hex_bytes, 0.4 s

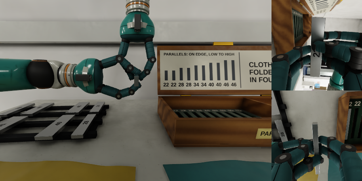R 2 21 317, -1 100 -1, 100 1 0, 8, tips 0 -14 146, 12 11 147, -12 11 147. L -2 30 293, 100 5 2, 5 -100 0, 15, tips 0 16 145, 12 -17 146, -12 -17 147. Base. Head 0 12. Camera 184, 0 21 98, 100 0 0

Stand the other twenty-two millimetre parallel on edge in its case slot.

800800800800800800FFF8008F27838007687B08007617BB800800800800800800FE3800800800800800800800800800800800800800800
